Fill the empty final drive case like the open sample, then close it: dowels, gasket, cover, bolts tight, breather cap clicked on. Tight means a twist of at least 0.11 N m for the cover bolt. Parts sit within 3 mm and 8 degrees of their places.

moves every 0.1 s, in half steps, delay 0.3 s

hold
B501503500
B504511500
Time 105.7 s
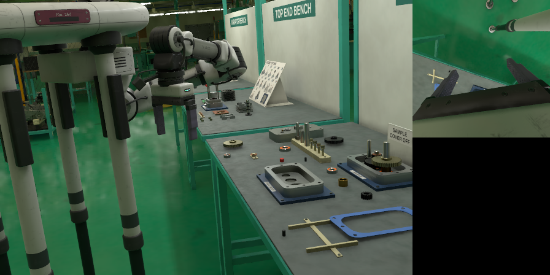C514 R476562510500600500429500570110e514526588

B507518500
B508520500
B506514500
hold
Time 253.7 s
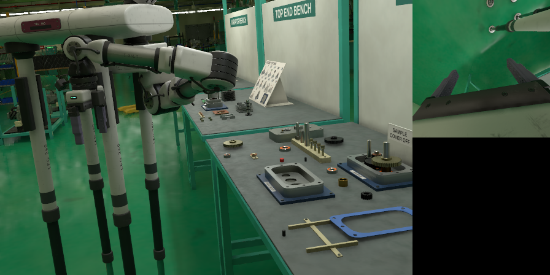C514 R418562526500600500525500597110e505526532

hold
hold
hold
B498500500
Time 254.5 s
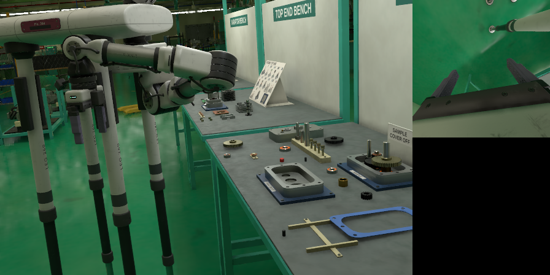C514 R416562527500600500525500597110e503526533

hold
hold
hold
hold
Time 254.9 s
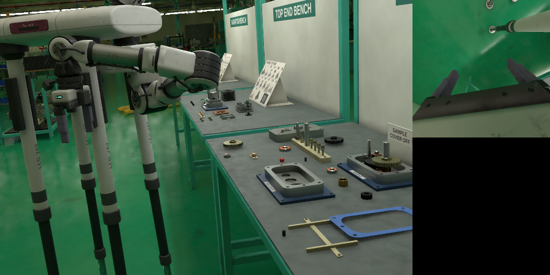C514 R407562531501600500525500597110e494526537

hold
hold
hold
hold
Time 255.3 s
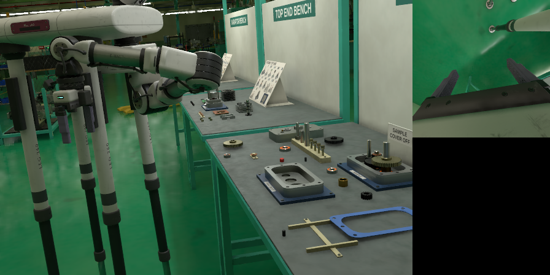C514 R408562531500600500525500597110e495526536

hold
B494503500
B485508500
B478511500
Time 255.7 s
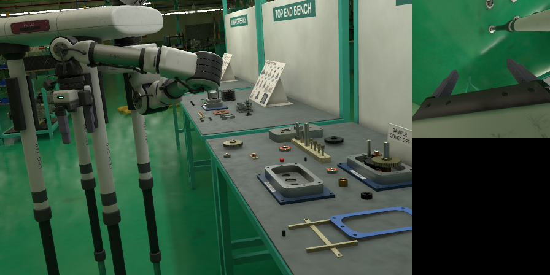C514 R408562531500600500525500597110e495526536

B480510500
hold
hold
hold
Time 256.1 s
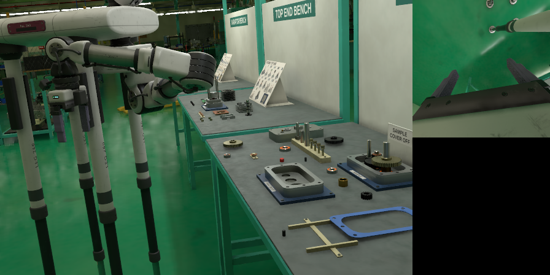C514 R401562537501600500525500597110e489526542

hold
hold
hold
hold
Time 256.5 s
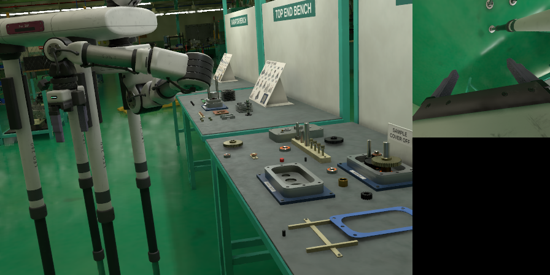C514 R402562537500600500525500597110e489526542

B502499500
B510496500
B519492500
B522491500
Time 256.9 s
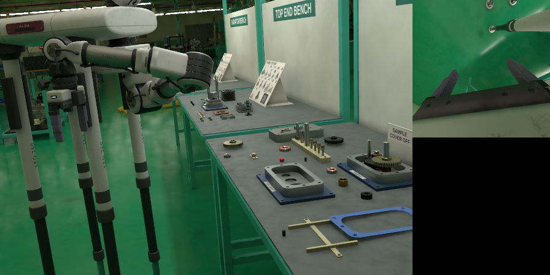C514 R402562537500600500525500597110e489526542

B515494500
hold
hold
hold
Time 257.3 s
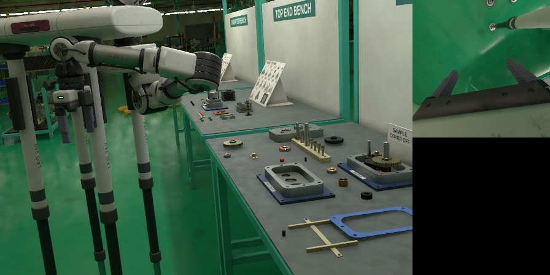C514 R408562531500600500525500597110e494526538

hold
hold
hold
hold
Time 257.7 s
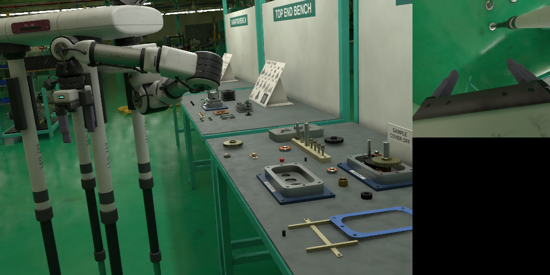C514 R408562532500600500525500597110e495526537

B505498500
B514494500
B521491500
B518492500
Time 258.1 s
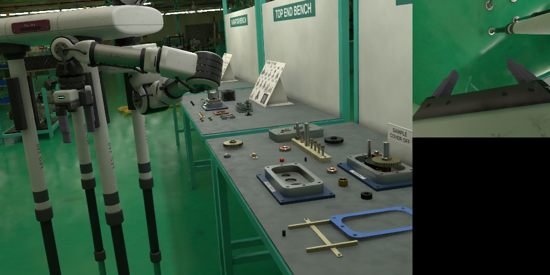C514 R408562532500600500525500597110e495526537

hold
hold
hold
hold
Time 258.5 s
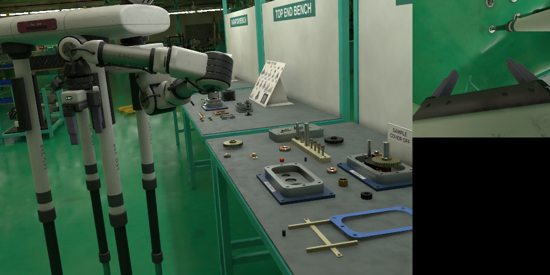C514 R415562526500600500525500597110e501526533

hold
hold
hold
hold
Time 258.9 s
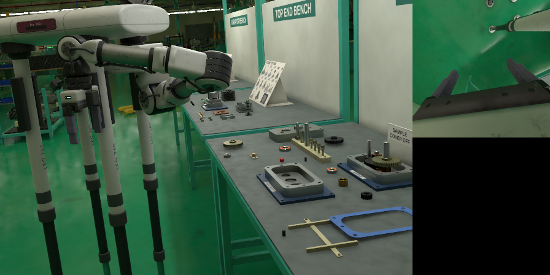C514 R414562527500600500525500597110e501526533

hold
B494502500
B483505500
B477506500
B481505500
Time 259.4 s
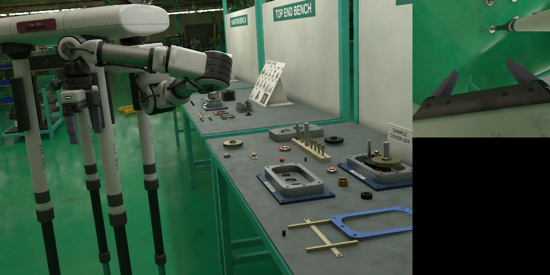C514 R414562527500600500525500597110e501526533

hold
hold
hold
hold
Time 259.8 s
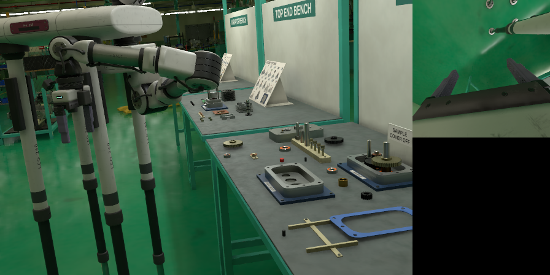C514 R406562532501600500525500597110e494526537

hold
hold
hold
B503499500
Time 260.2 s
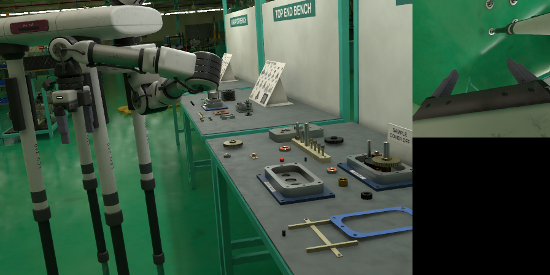C514 R407562531500600500525500597110e494526537

B512494500
B521489500
B523489500
B515493500
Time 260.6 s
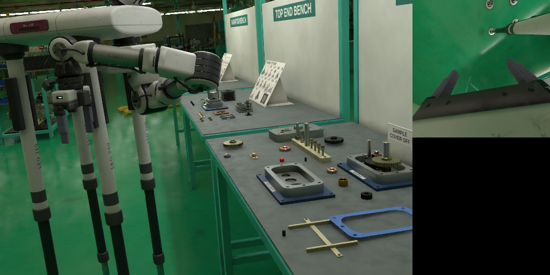C514 R407562531500600500525500597110e495526536

hold
hold
hold
hold
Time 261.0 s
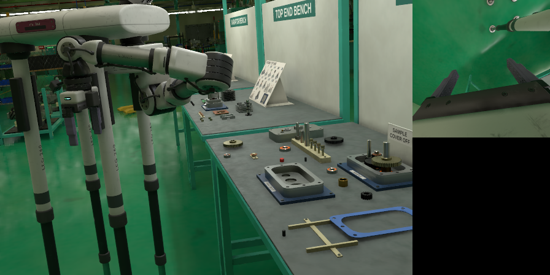C514 R415562524500600500525500597110e502526530

hold
hold
hold
hold
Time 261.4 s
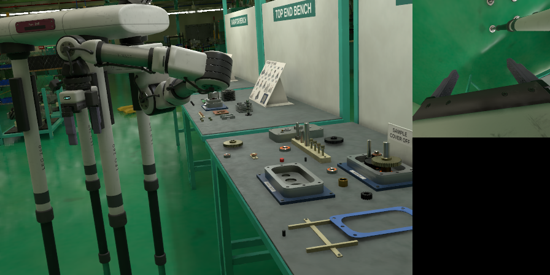C514 R414562525500600500525500597110e501526531

B498501500
B491505500
B482510500
B479512500
B486508500
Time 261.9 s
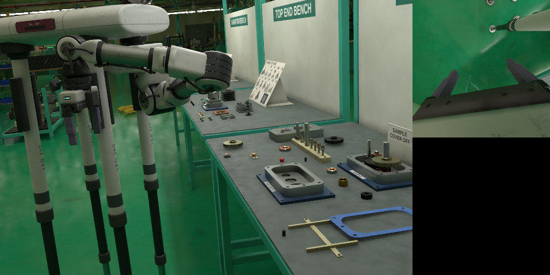C514 R414562525500600500525500597110e500526532

hold
hold
hold
hold
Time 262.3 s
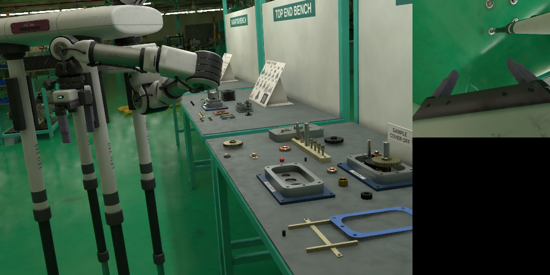C514 R407562532501600500525500597110e495526537

hold
hold
hold
hold
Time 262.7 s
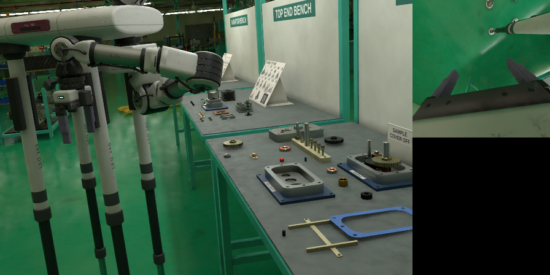C514 R408562531500600500525500597110e496526536

B499501500
B497507500
B494515500
B492520500
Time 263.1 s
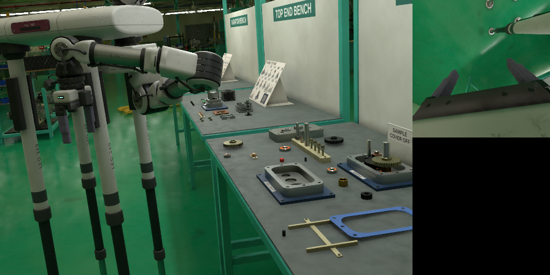C514 R408562531500600500525500597110e495526536

B492517500
hold
hold
hold
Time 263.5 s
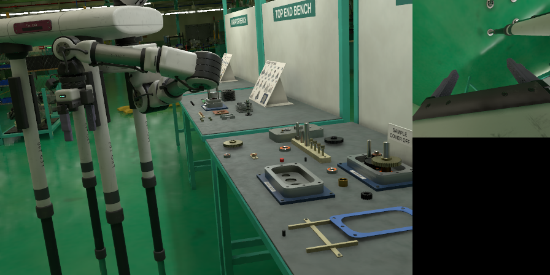C514 R407562539500600500525500597110e494526544

hold
hold
hold
hold
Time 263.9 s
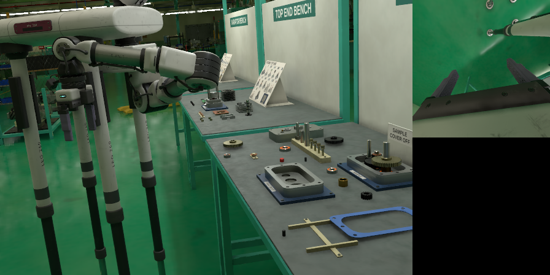C514 R407562538500600500525500597110e494526544

B503498500
B512493500
B520489500
B519489500
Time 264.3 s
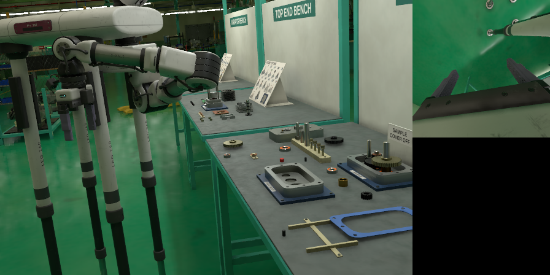C514 R407562538500600500525500597110e495526544

B510494500
hold
hold
hold
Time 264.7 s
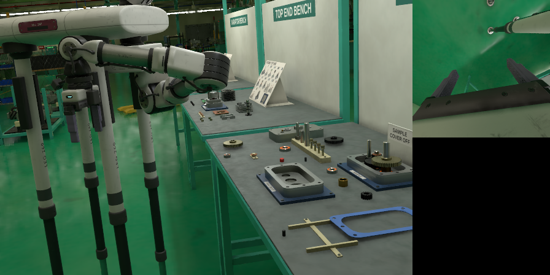C514 R413562532500600500525500597110e500526539

hold
hold
hold
hold
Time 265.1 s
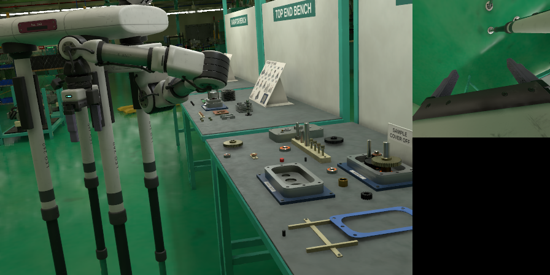C514 R413562533500600500525500597110e500526538

hold
B504498500
B513493500
B521489500
B520490500
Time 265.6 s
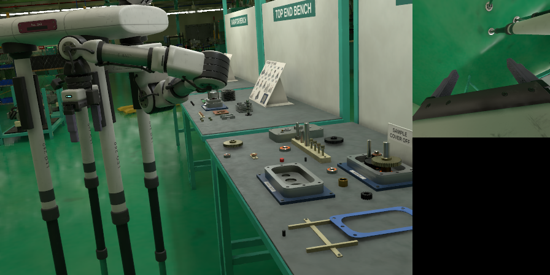C514 R413562533500600500525500597110e500526538

B510495500
hold
hold
hold
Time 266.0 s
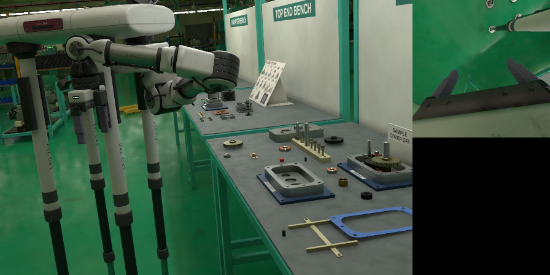C514 R420562527500600500525500597110e506526533

hold
hold
hold
hold
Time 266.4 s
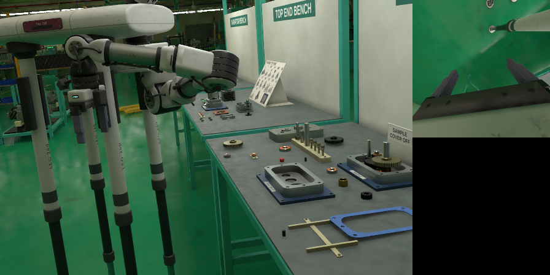C514 R419562527500600500525500597110e506526533

hold
B496502500
B487507500
B479510500
B481509500
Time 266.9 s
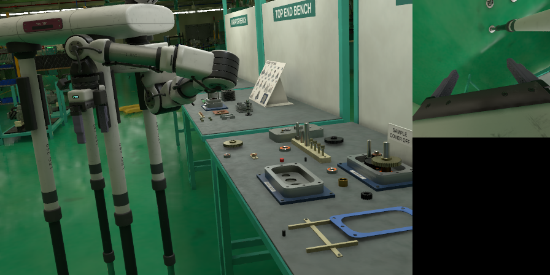C514 R419562527500600500525500597110e505526533

hold
hold
hold
hold
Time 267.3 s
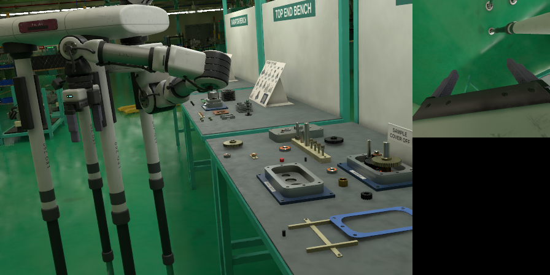C514 R412562533501600500525500597110e500526538

hold
hold
hold
hold
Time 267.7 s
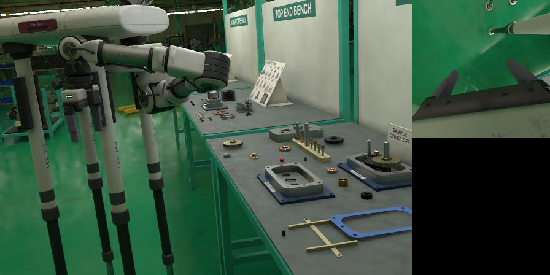C514 R413562532500600500525500597110e500526538

hold
B505497500
B514492500
B520487500
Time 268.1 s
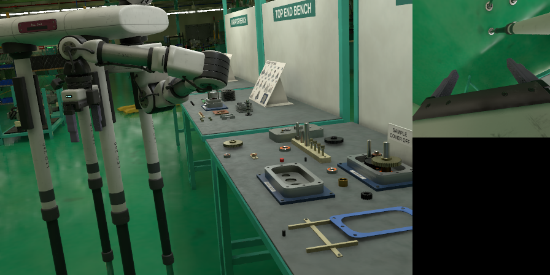C514 R413562532500600500525500597110e500526538

B518488500
hold
hold
hold
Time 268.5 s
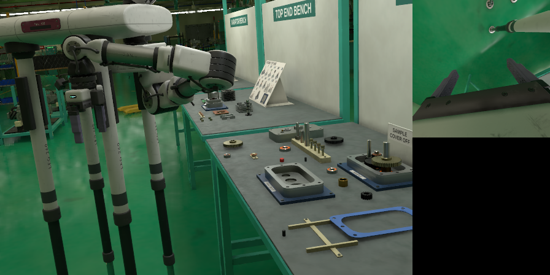C514 R419562526500600500525500597110e506526532

hold
hold
hold
hold
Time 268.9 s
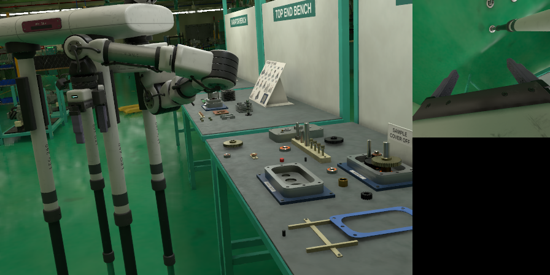C514 R418562526500600500525500597110e506526532

hold
hold
B495502500
B486507500
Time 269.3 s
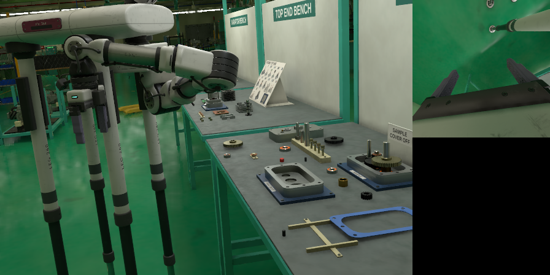C514 R418562526500600500525500597110e506526532

B479510500
B482509500
hold
hold
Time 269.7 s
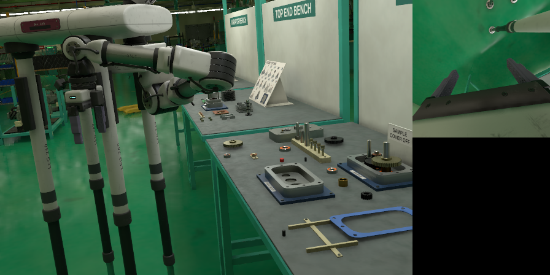C514 R416562529500600500525500597110e504526534

hold
hold
hold
hold
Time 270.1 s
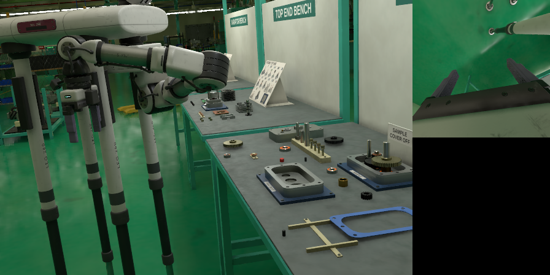C514 R413562531500600500525500597110e500526537

hold
B502499500
B510496500
B519492500
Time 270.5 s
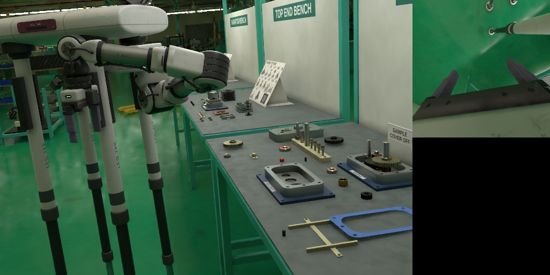C514 R413562531500600500525500597110e500526537

B521491500
B513495500
hold
hold
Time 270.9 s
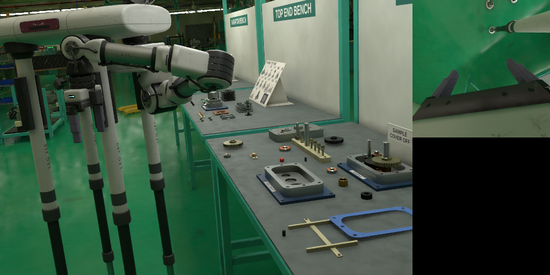C514 R418562527500600500525500597110e505526533

hold
hold
hold
hold
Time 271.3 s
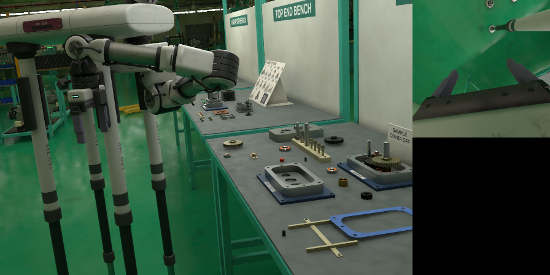C514 R419562527500600500525500597110e506526532

hold
hold
B497501500
B489506500
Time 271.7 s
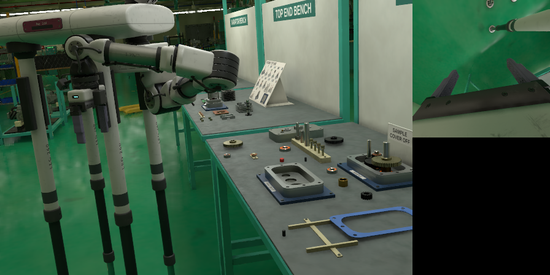C514 R419562527500600500525500597110e506526532

B481510500
B480510500
B488506500
hold
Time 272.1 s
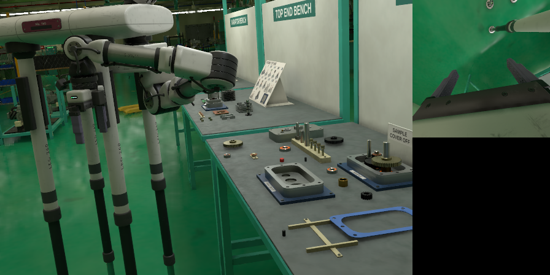C514 R417562529500600500525500597110e505526534

hold
hold
hold
hold
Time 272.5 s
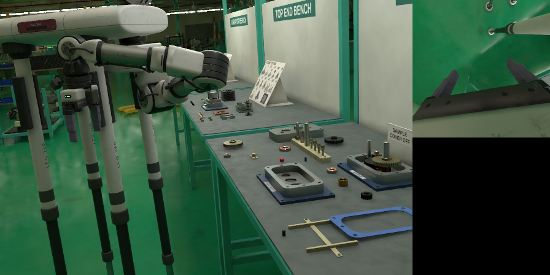C514 R413562532500600500525500597110e500526538

hold
B501500500
B507496500
B517492500
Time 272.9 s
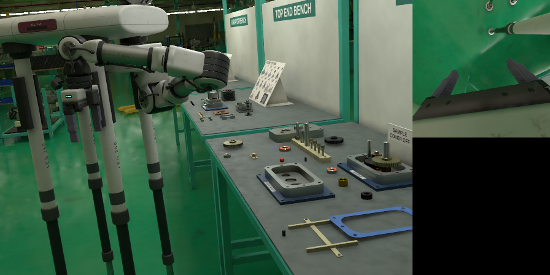C514 R413562532500600500525500597110e500526538

B522489500
B517492500
hold
hold
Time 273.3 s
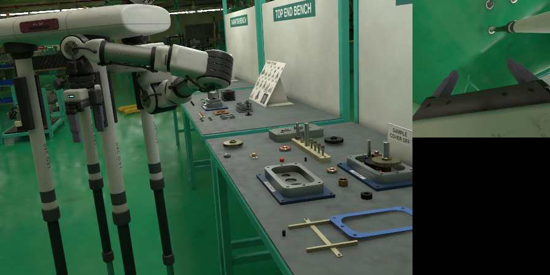C514 R416562529500600500525500597110e503526535

hold
hold
hold
hold
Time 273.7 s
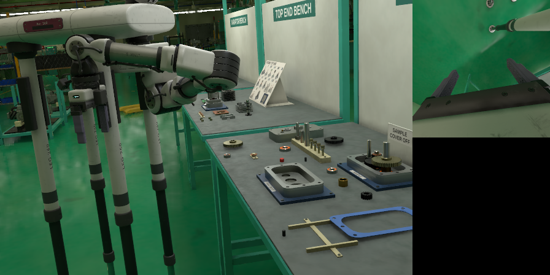C514 R419562527500600500525500597110e507526532

hold
hold
B499500500
B492503500
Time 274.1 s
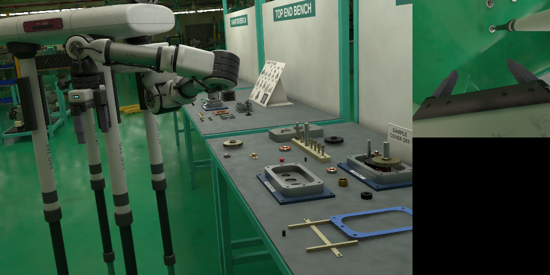C514 R419562527500600500525500597110e506526532

B483506500
B479508500
B485506500
hold
hold
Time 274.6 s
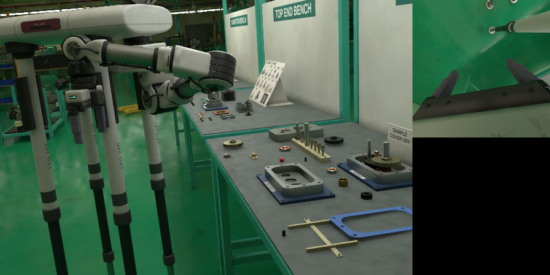C514 R415562530500600500525500597110e503526534

hold
hold
hold
hold
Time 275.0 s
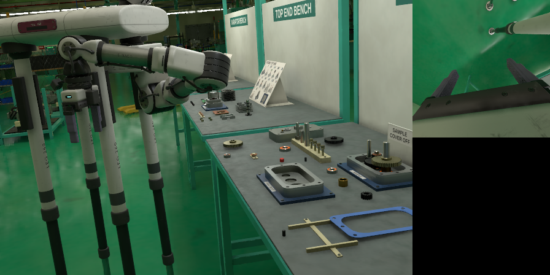C514 R413562531500600500525500597110e500526537

hold
B496503500
B487508500
B479513500
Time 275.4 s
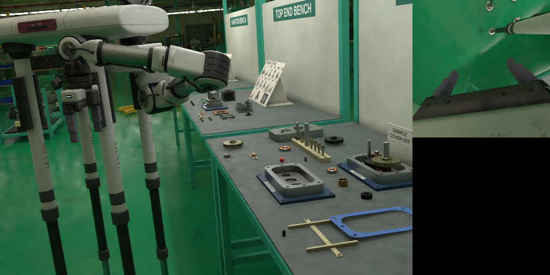C514 R413562531500600500525500597110e500526537

B480512500
B489507500
hold
hold
